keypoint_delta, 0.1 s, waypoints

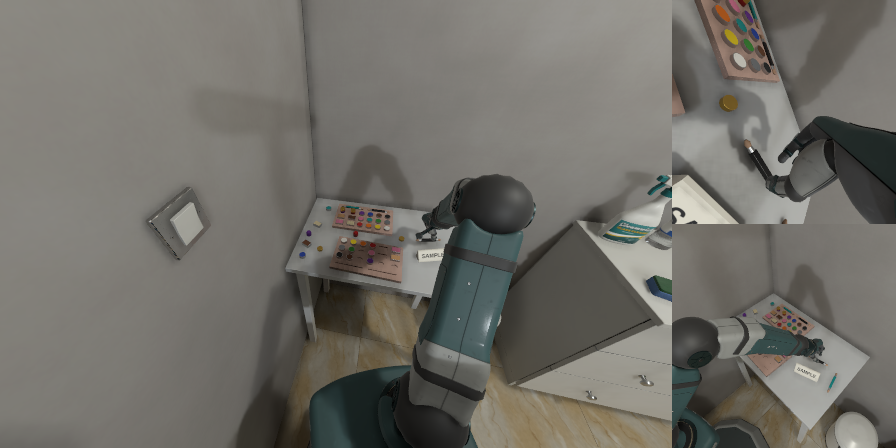R 383 644 631, 36 93 2, -8 0 100, 13, tips 15 27 124, 15 66 125, 7 44 74. Base. Camera 687, 0 68 73, 100 0 0

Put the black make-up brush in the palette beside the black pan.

R501502500501499504502498495t500500499i500500500m500500500 B500500500
